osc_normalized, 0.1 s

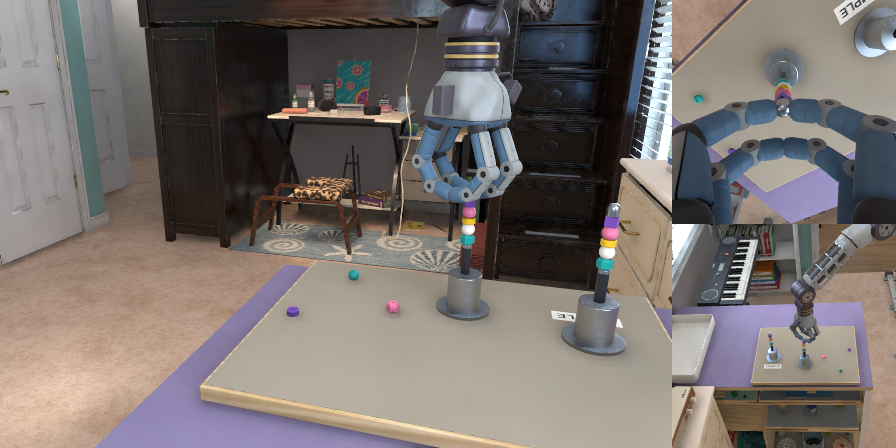R 919 0 168, 0 0 -100, 44 -90 0, 7, tips 18 -12 131, 18 11 130, -18 5 130, -18 -6 130. Base. Camera 631 -570 334, 22 93 -30, 97 -23 0

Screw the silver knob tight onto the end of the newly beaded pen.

[-0.002, 0.024, -0.003, 0.000, 0.000, -0.329, 1.00, 0.000, 0.000, 0.000, 0.000, 0.000, 0.000, 0.000, 0.000, 0.000, 0.000, 0.000, 0.000, 0.000, 0.000, 0.000]
